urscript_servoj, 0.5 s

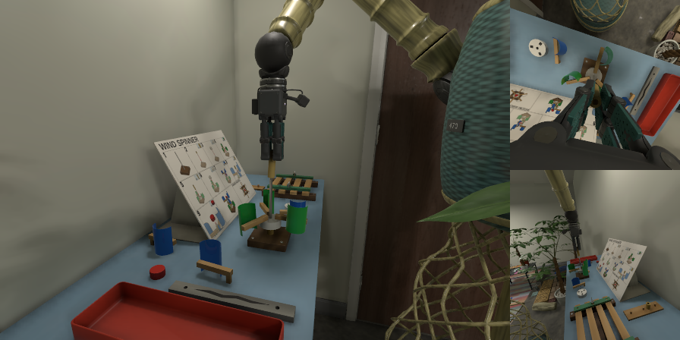R joints 137 10 41 114 -46 -45 71, 621 39 241, -1 3 -100, 12 99 3, 13. Torso joints 696. Base. Camera 565 651 344, 16 -96 -23, -99 -16 0
servoj([2.3954, 0.1707, 0.7111, 1.9832, -0.8100, -0.7926, 1.2372])
rq_move(226)
set_torso([0.696])
set_base([0.000, 0.000, 0.0000])

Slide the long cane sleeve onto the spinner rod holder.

servoj([2.3725, 0.1565, 0.6961, 1.9859, -0.8261, -0.7601, 1.2493])
rq_move(255)
set_torso([0.697])
set_base([0.000, 0.000, 0.0004])
